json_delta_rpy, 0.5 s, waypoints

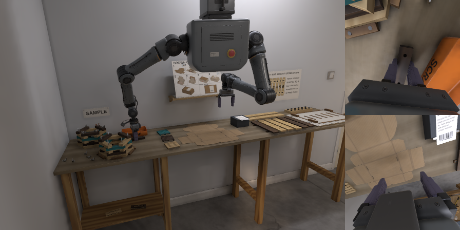R 263 -184 230, 0 0 -100, 0 -100 0, 94. L 305 526 16, 0 0 -100, 97 24 0, 29. Base. Camera -1219 447 620, 95 -14 -28, -15 -99 -5

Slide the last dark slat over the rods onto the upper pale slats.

{"right": {"position": {"x": 0.0, "y": 0.0, "z": 0.1}}, "left": {"position": {"x": -7.1, "y": 3.0, "z": 104.1}, "rotation": {"roll": 0.0, "pitch": -0.1, "yaw": 0.0}, "grip": 0.21}, "base": {"forward": 0.0, "left": -0.1, "turn_left": 0.0}}
